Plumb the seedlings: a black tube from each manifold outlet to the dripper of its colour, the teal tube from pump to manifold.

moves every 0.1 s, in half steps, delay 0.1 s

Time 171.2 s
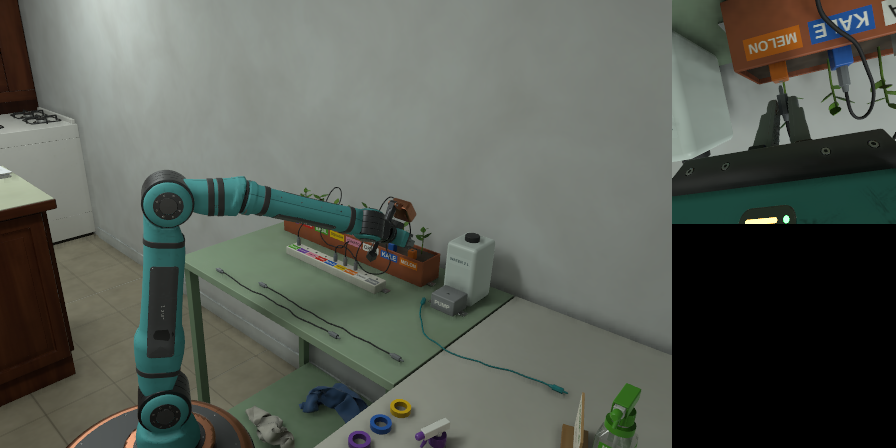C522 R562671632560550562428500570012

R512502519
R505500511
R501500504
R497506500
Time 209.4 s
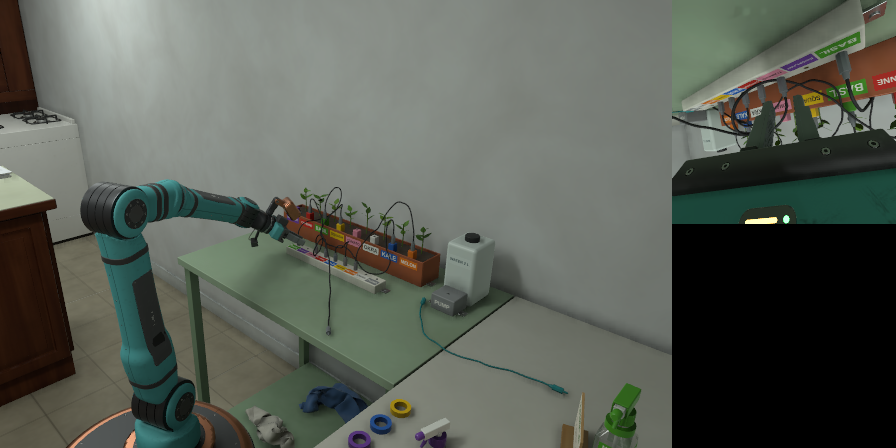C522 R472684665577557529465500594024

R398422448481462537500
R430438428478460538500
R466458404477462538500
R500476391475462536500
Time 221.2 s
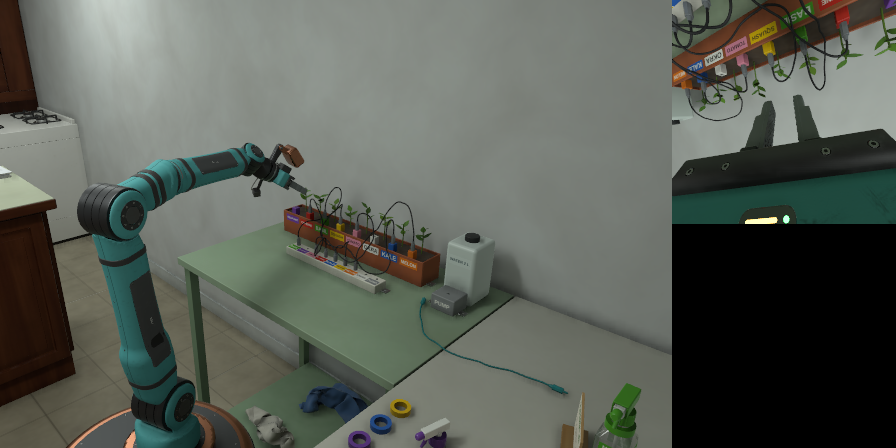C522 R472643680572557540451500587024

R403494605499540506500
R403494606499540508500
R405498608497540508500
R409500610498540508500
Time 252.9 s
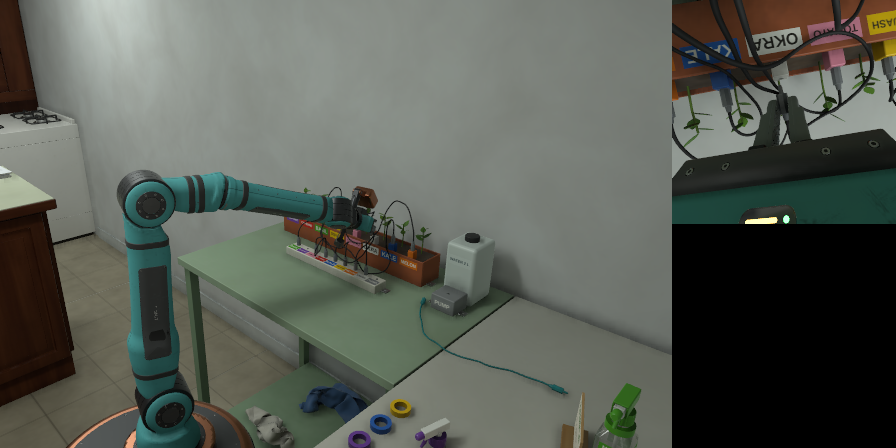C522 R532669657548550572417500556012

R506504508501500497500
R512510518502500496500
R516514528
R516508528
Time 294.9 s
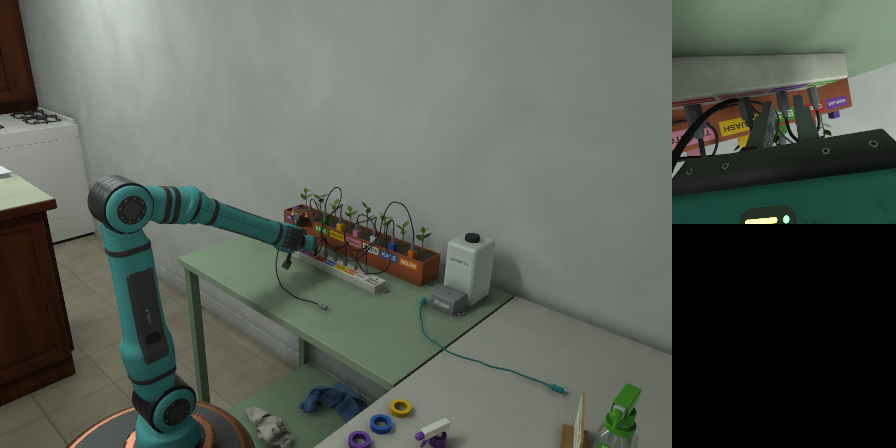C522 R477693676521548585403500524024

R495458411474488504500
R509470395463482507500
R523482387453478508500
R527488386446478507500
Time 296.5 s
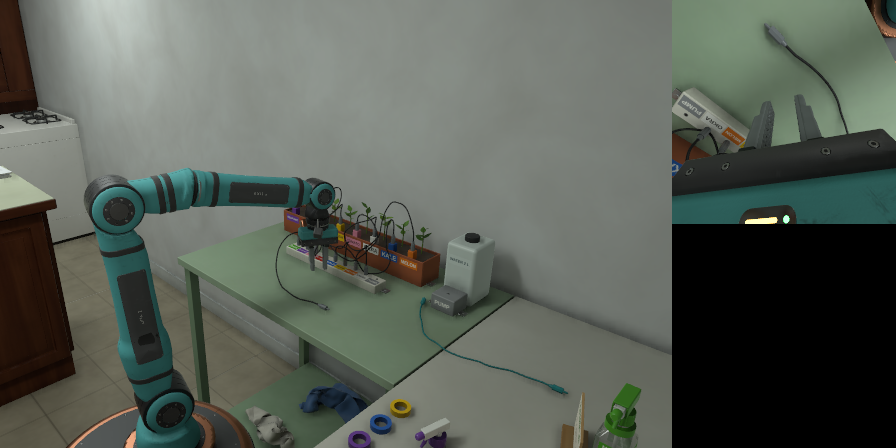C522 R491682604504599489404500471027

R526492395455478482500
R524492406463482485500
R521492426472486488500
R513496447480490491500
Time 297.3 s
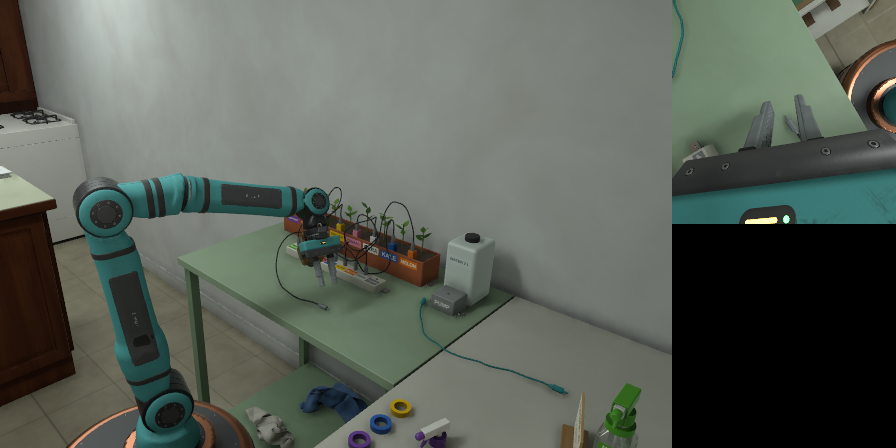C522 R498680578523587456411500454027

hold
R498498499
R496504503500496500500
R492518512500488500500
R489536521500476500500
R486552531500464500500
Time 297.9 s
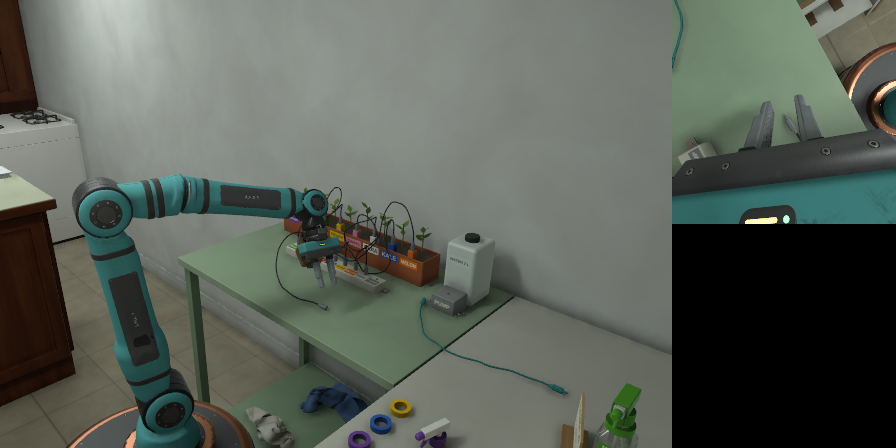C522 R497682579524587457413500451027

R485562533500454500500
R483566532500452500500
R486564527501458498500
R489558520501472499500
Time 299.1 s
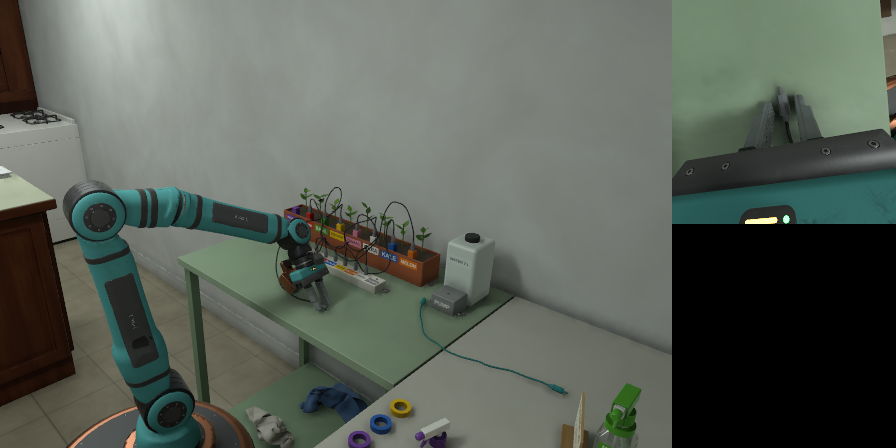C522 R494704587539586469437500422026

hold
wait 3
R495484507501502502500
R490470516503504503500
R478454539506510508500
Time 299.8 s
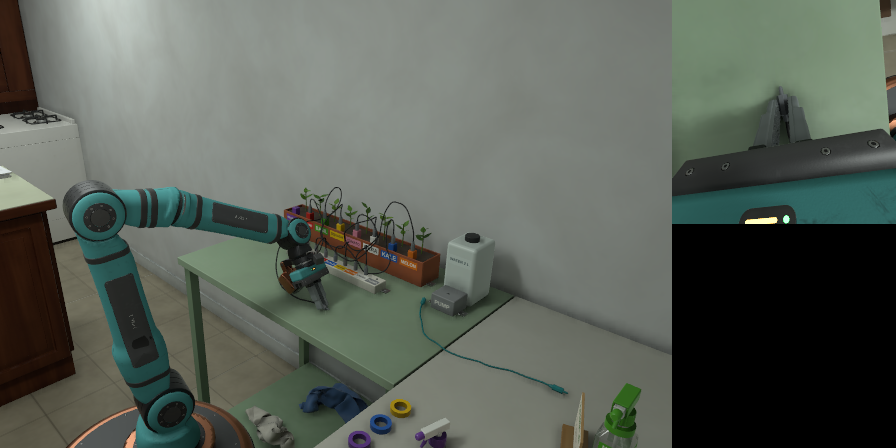C522 R494704587539587468437500422012

R466446559510516512500
R454442584517524517500
R444442602523530522500
R439444612527536524500
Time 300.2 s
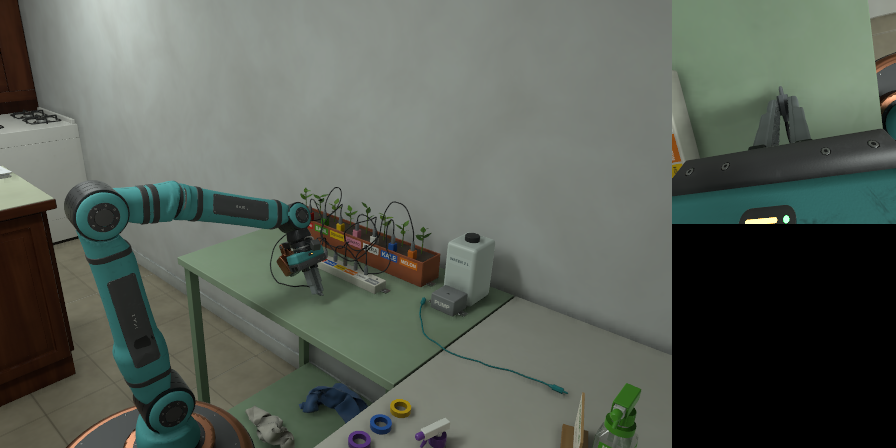C522 R489695597531590470430500428012

R438448617531538526500
R439452615535540524500
R438456613536540521500
R439458611539542520500
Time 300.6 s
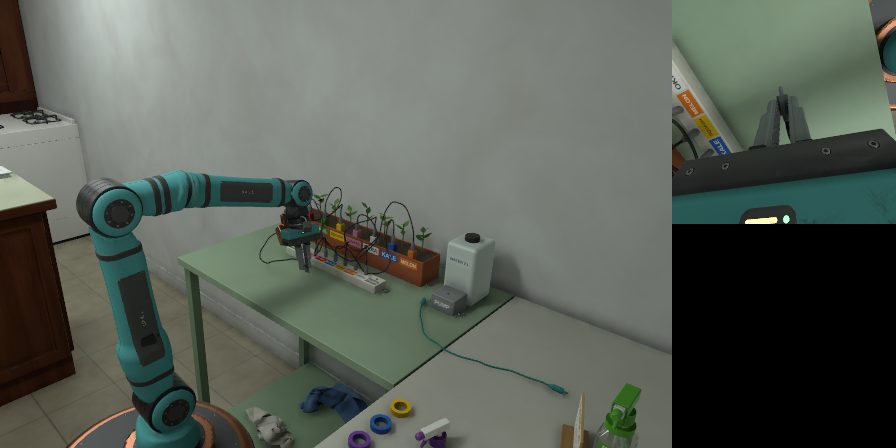C522 R478685618511598483416500446012

R440460609540542518500
R440464609543544516500
R441464608544544513500
R443466610545544510500
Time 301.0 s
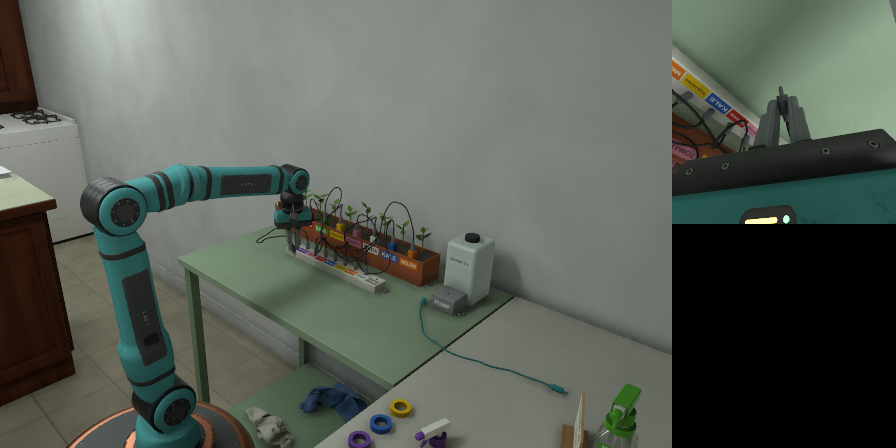C522 R467678637499600505405501470012

R447464611546544507500
R451466614546544504500
R453468614546544500500
R457472617546542497500
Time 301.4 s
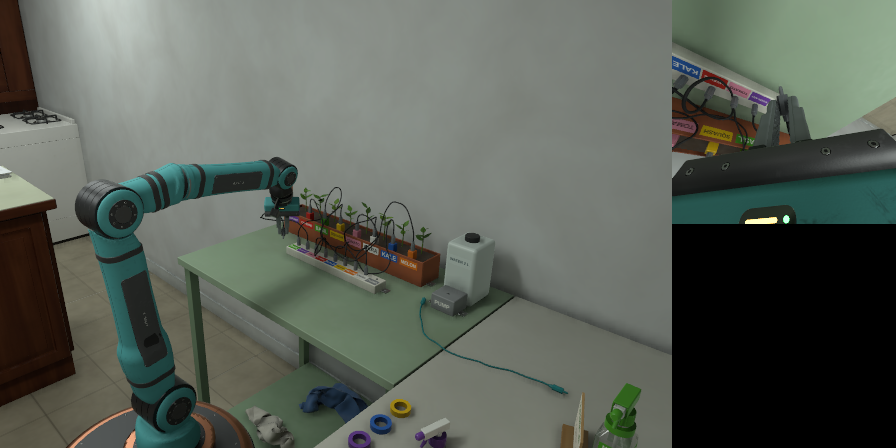C522 R458672658500595532400500498012

R463474620546542494500
R471476624545542491500
R478478626543542488500
R486482627540540486500
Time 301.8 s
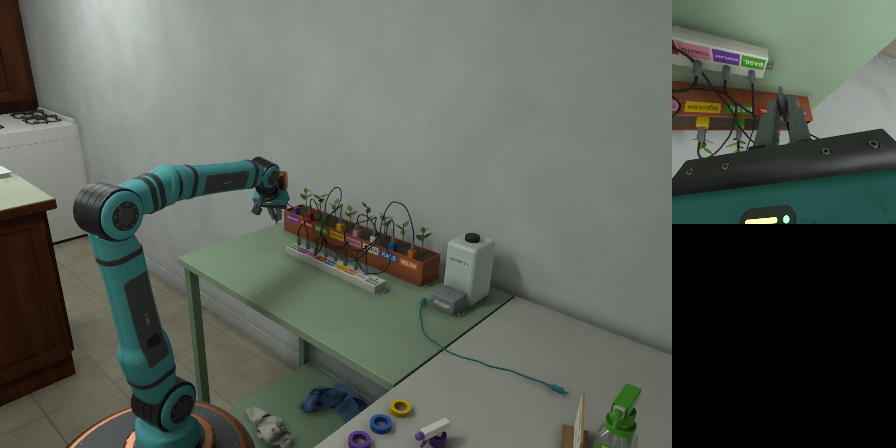C522 R451668679514583554403501524012

R496488625537538486500
R506494620535534484500
R517500613530530484500
R525504607526526484500
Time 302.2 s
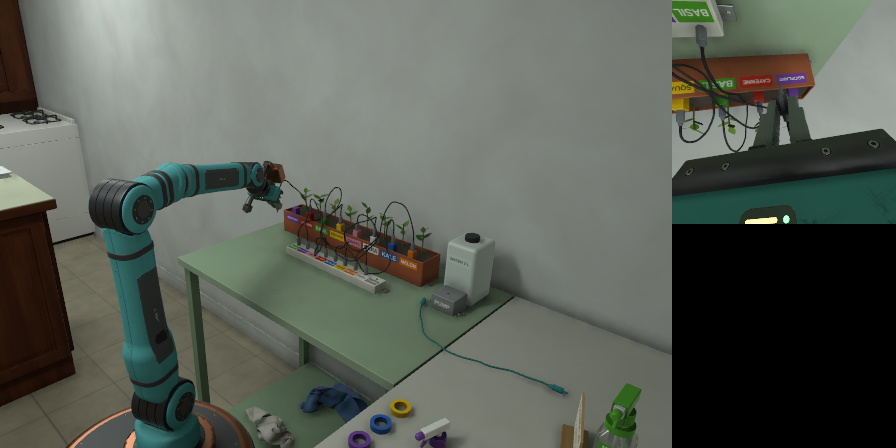C522 R450666702535567565412500547012

R534508601524524486500
R538512588520520487500
R536512565513514491500
R528508541508508494500
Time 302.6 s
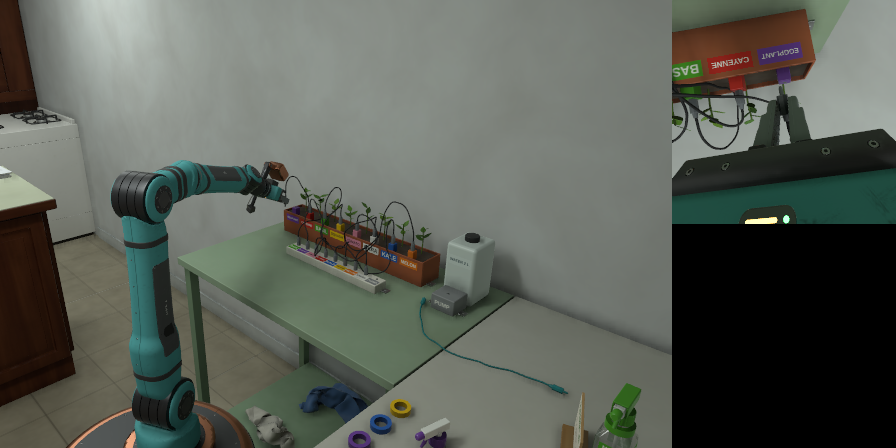C522 R456668721551554567420500560012

R516502518
hold
hold
hold
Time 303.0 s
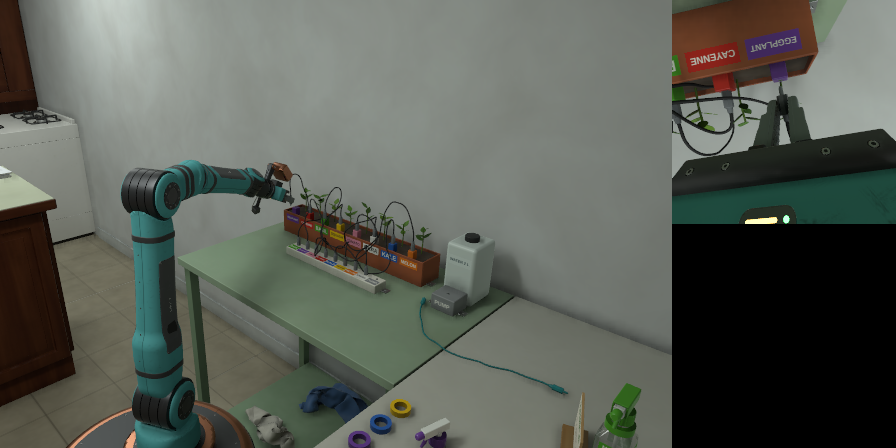C522 R460669727555550567422500563012

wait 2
R502498496
hold
R502496496
hold
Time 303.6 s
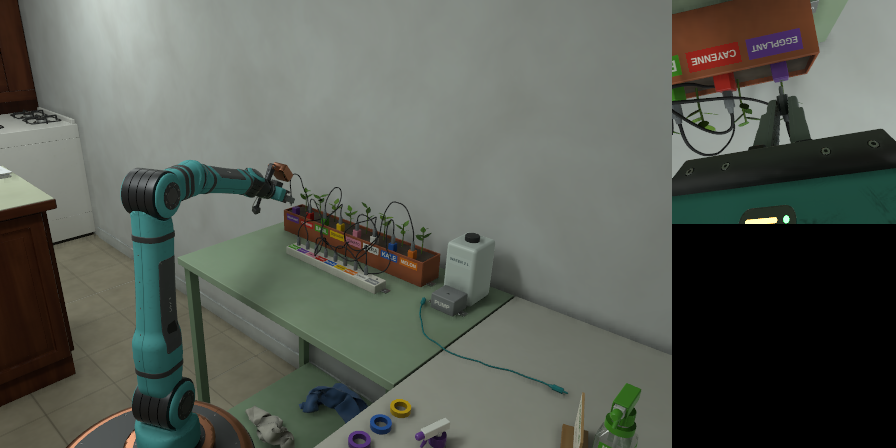C522 R460669726555550567422500563012

R500496497
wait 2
R508504507
R515510516502500499500
R520514525
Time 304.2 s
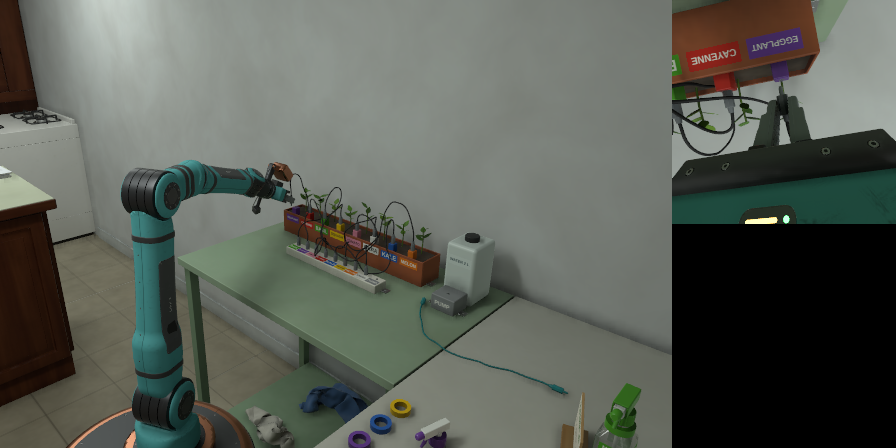C522 R460669727555550567422500563012

R519508523
R513502516
R508500507
R503502500
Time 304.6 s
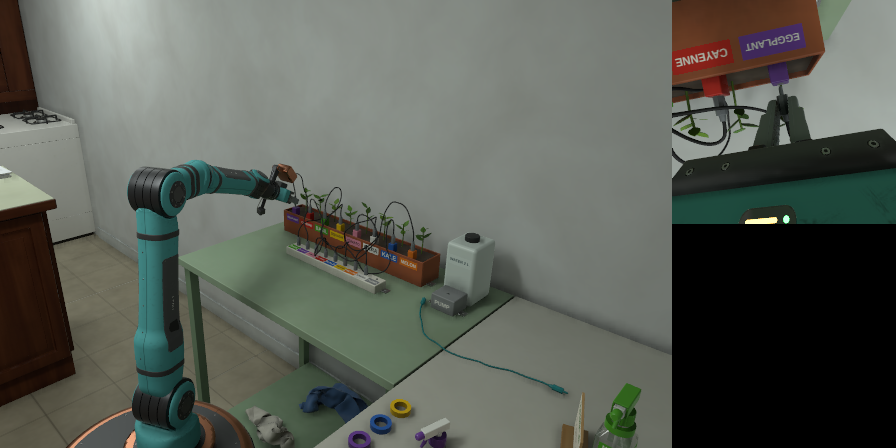C522 R464672731555550567422500563012

R502504499
R500510497
R499514498
R500518497
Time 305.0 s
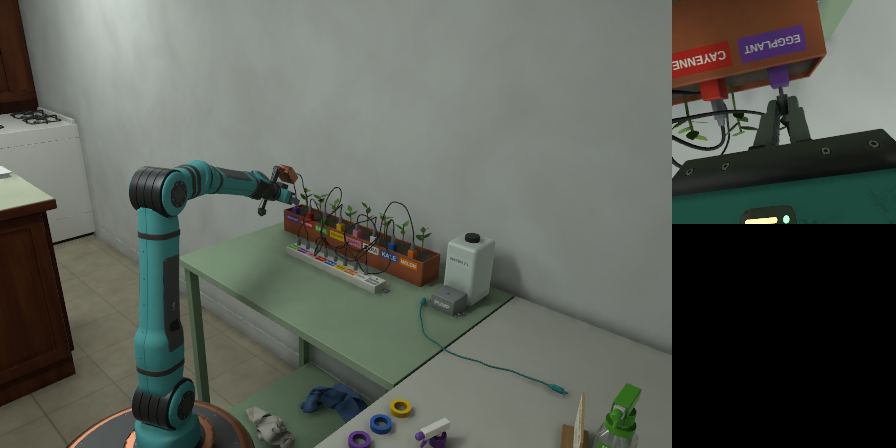C522 R464673732555549568422500563012

R502524499497500503500
R502526499
R503530500494500505500
R503530500
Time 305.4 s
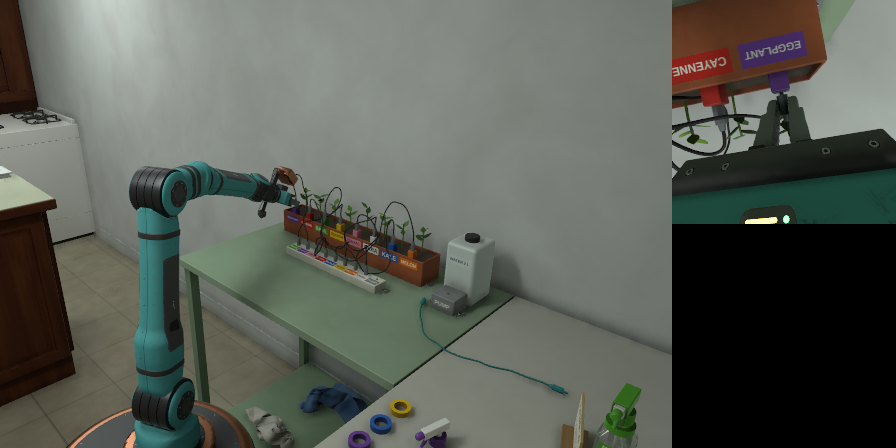C522 R464674732555548568422500563012

hold
hold
R502508499498502501500
R500496497
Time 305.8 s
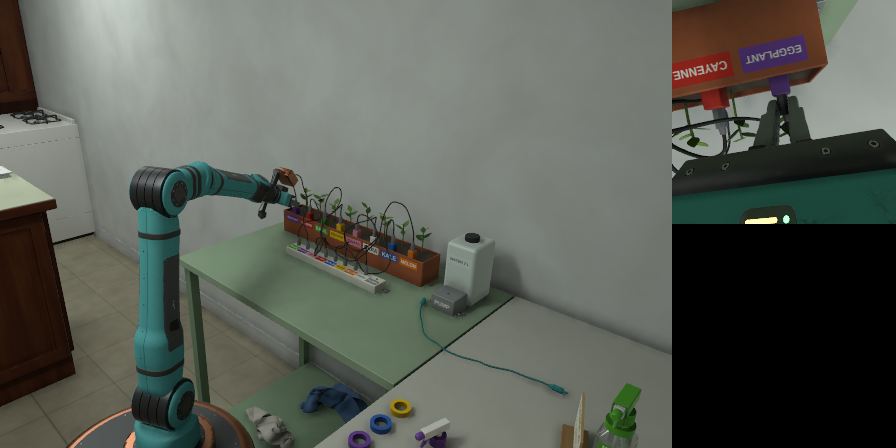C522 R464675732554549568422500563012

R500494497500502500500
R500494497500500500500
hold
hold
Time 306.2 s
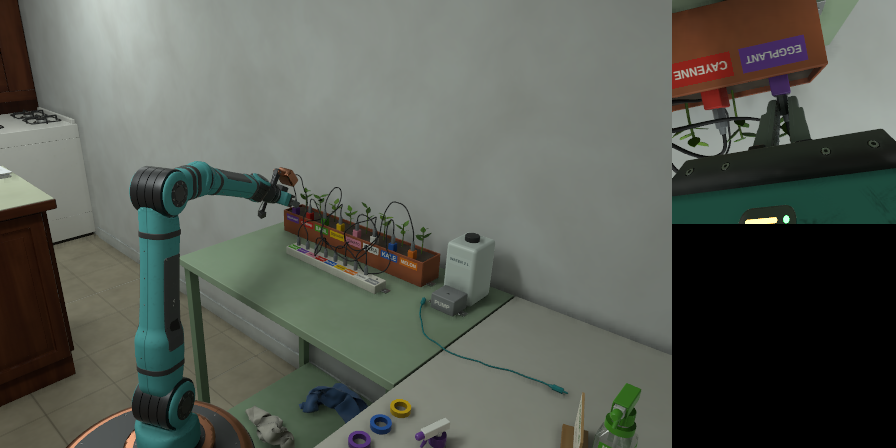C522 R464675732555550567422500563012

hold
R500494497502500499512
R499494496
R491488486
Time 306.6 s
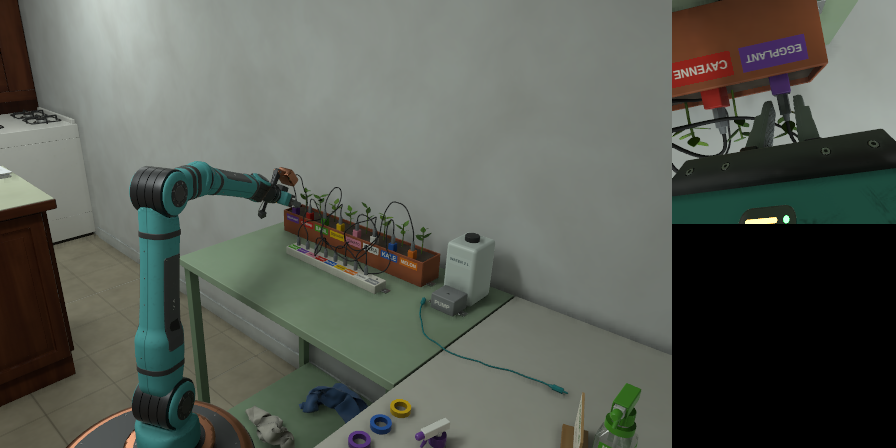C522 R464675732555549568422500563024

R480476475500502500500
R465456456497506503500
R453438443494514505500
R446420428489526509500
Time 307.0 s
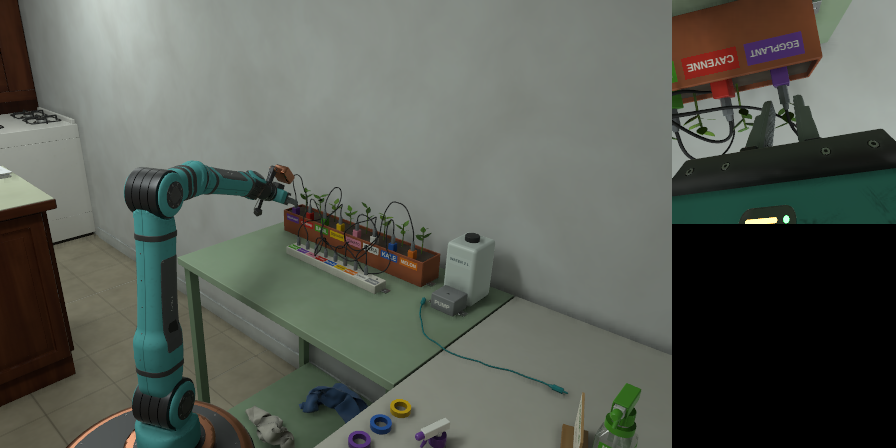C522 R460671727556550566424500565024

R442408418488536513500
R460414403484542518500
R489430389484546520500
R529458379484548523500
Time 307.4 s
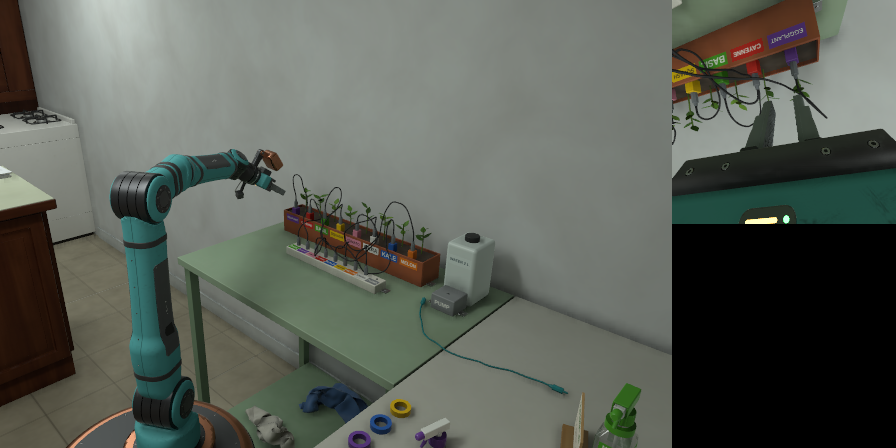C522 R452656712564560549440500580024

R555480380485552524500
R576498385487554525500
R584508390489554526500
R589514395491556529500
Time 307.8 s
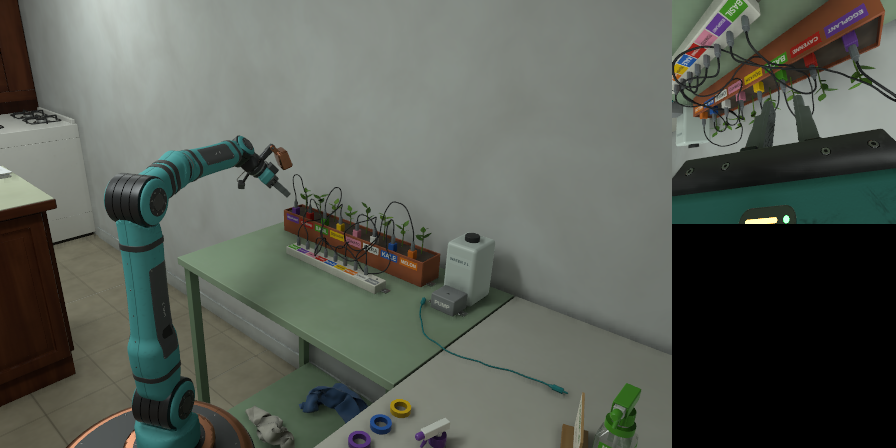C522 R461652691565573523467499595024

R589516399493556529500
R590520403496558530500
R590520404498558530500
R589520405503558530500
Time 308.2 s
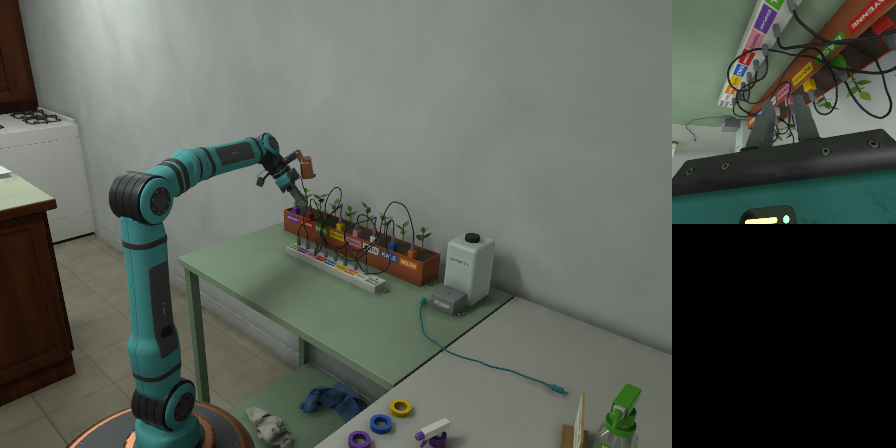C522 R477656673554584500501499600024

R589522409504558530497
R590524410506558527500
R590526412509556527500
R591526414513556525500
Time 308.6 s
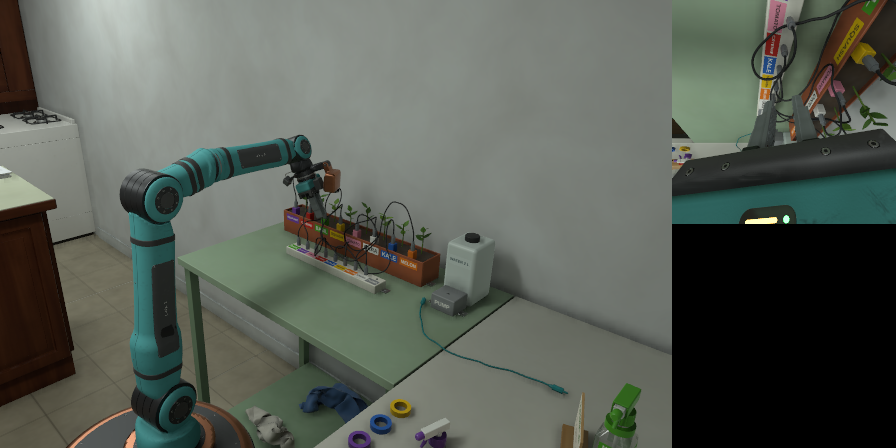C522 R493660657534593487537500593021

R589526415514556527500
R590526414515556524500
R588526416517556522500
R588526415521554519500
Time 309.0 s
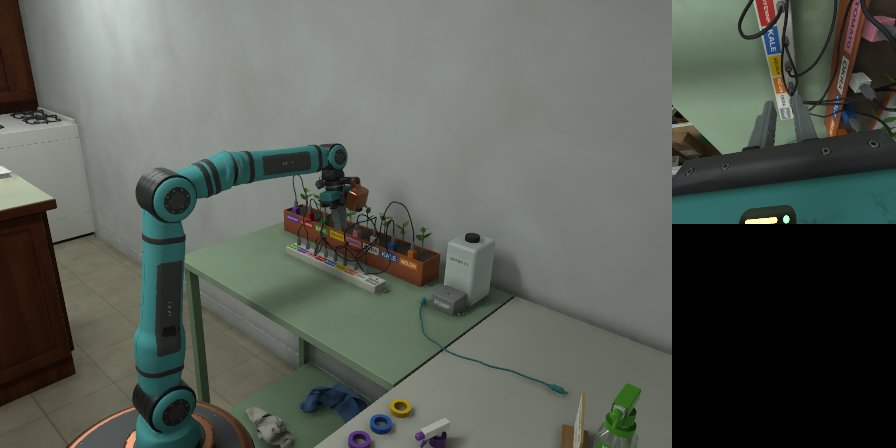C522 R509665642514598488567500575021

R589528416522554517500
R589528415522552514500
R589530414522552514500
R589532414523552512500
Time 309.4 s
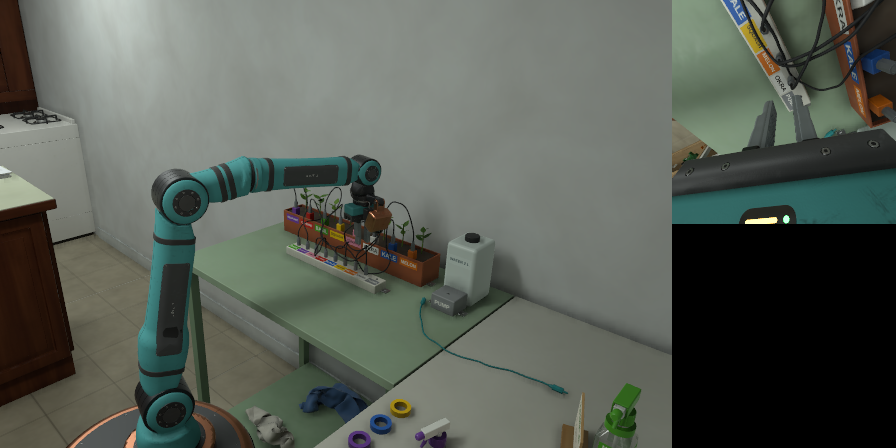C522 R526671627500600500588500548021

R593534412525552508500
R595536413526550506500
R594536409526548504500
R595542410524546501500
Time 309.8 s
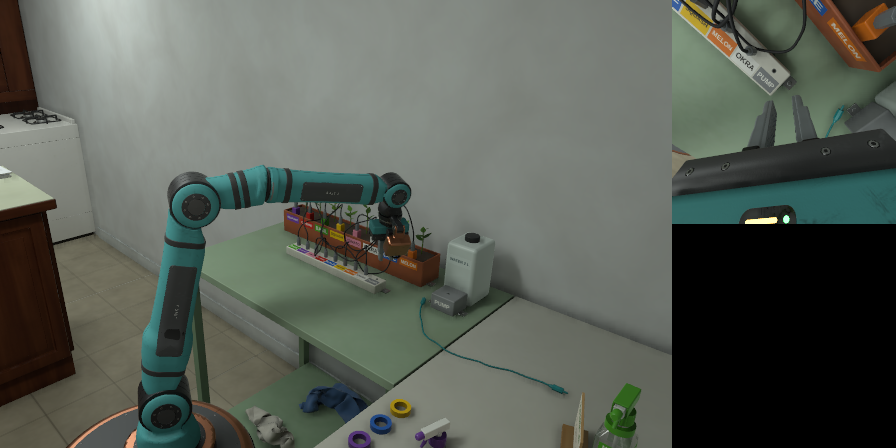C522 R543677611497599517598500517021

R595546410522544499500
R585548419518538499500
R572550432516530498500
R547544455510520497500
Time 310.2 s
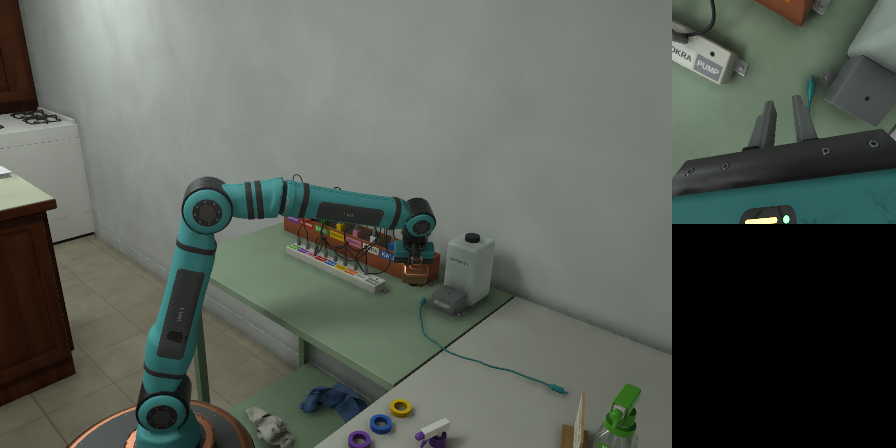C522 R560686595502595531600501491021

R527538473506512497500
R510520488
R503508495
hold
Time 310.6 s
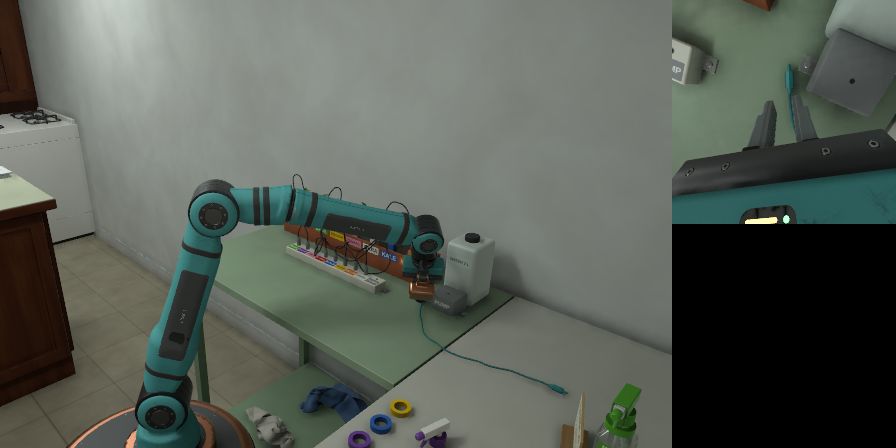C522 R565693590505594534599500484021

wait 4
R496496501
R494496503
hold
hold
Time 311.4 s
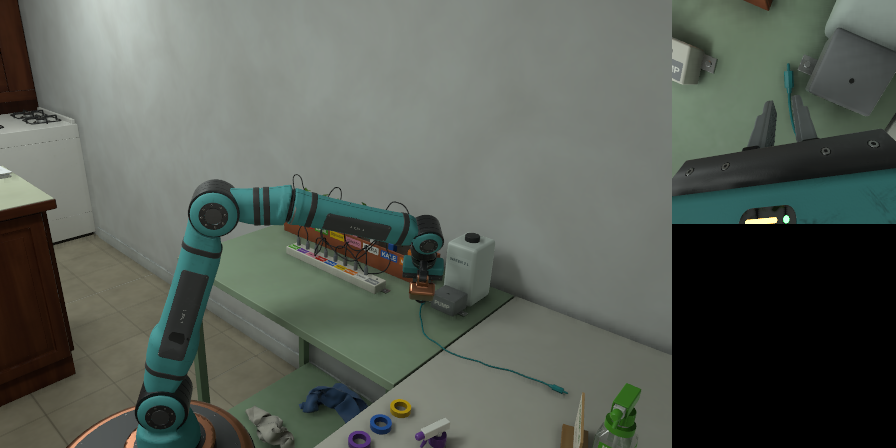C522 R565693590506594534599500484021

hold
R498486500498496500500
R496476501494490503500
R496470501486476504500
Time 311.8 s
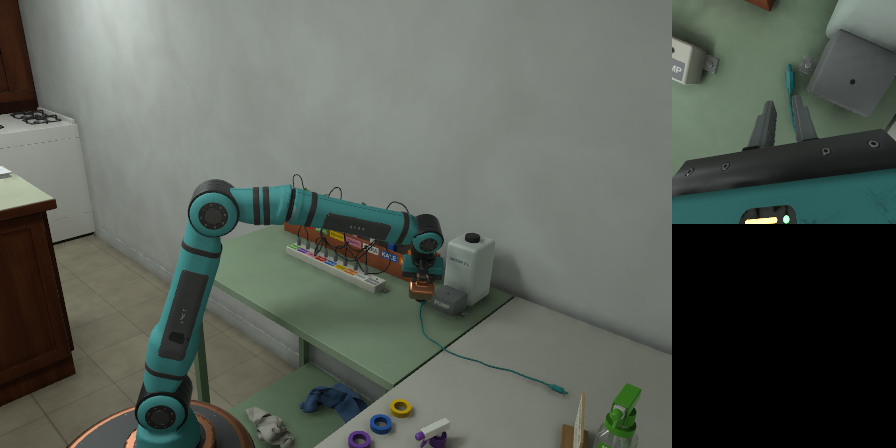C522 R565692591505594533599500485021

R496474501481462507500
R498478502473448507500
R498478502468440507509
R496476504466438504500
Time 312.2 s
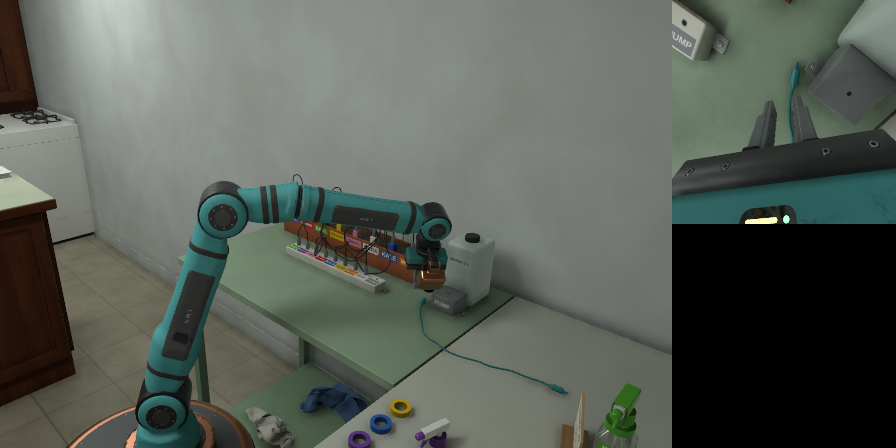C522 R565688591495598521599504510021

R493480503465436501513
R491492502466436496500
R492504504467436492508
R495514502468436489500
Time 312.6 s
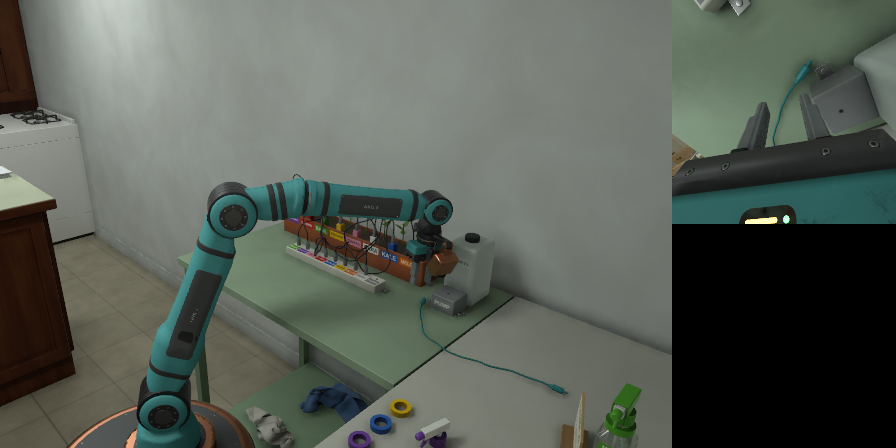C522 R564685591491600496588510547046

R496516502468438488504
R497514500472442487500
R497514500478452486500
R497516500486464488500
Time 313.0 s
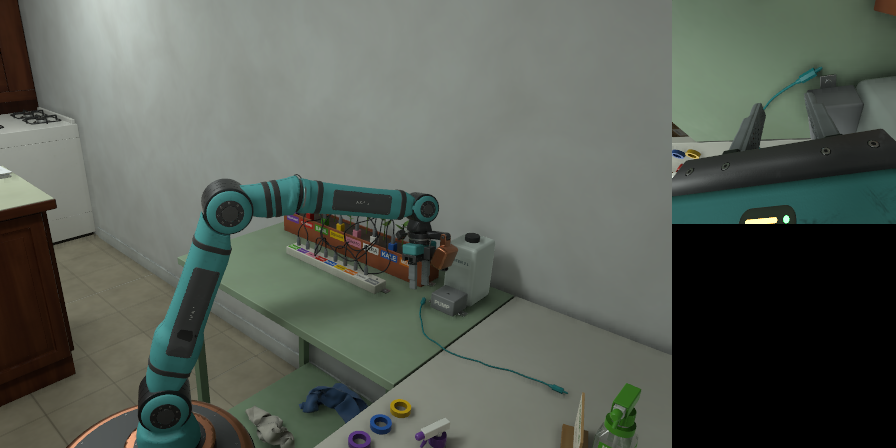C522 R564688591504597476565516574050

R497518500491478492500
hold
hold
hold
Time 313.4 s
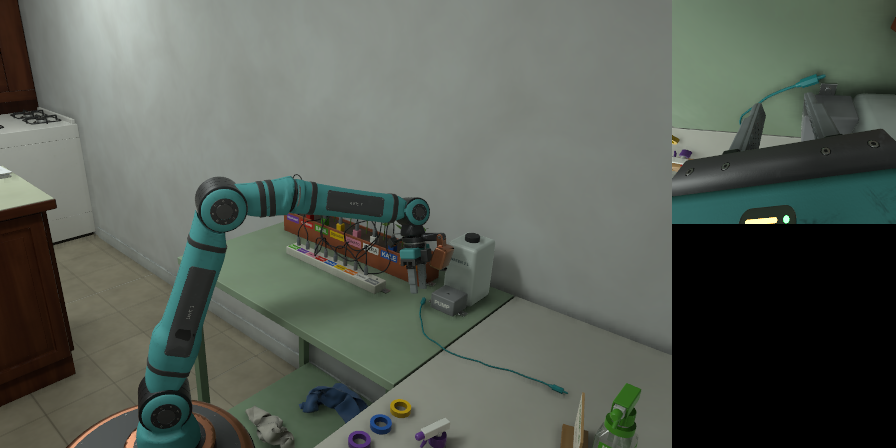C522 R564692591512595471555518582050

hold
R500520500
R502542499
R502552499
R500544500
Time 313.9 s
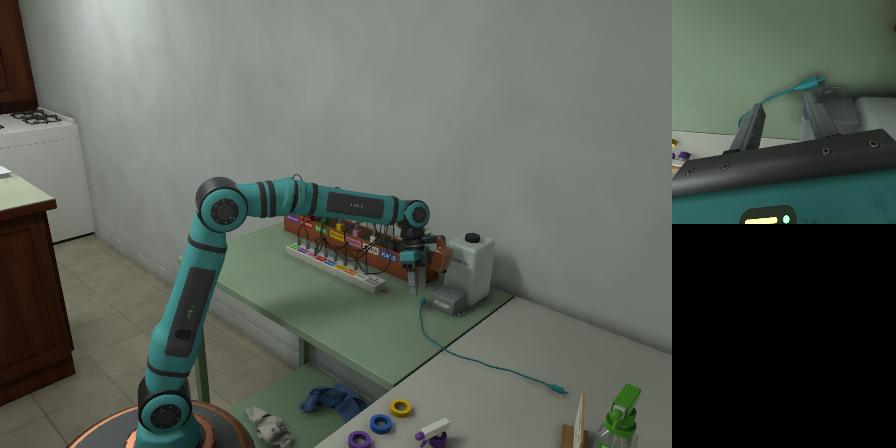C522 R565695591512595472555517581050

R497530499
R496522501
R493516505
R490516510
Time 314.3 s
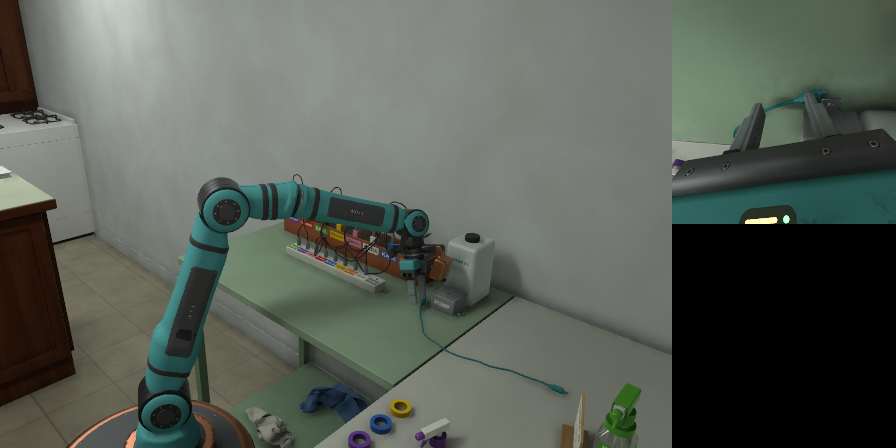C522 R565700591513595472555517582050

R484516516
R479514519
R480514521
R485512517
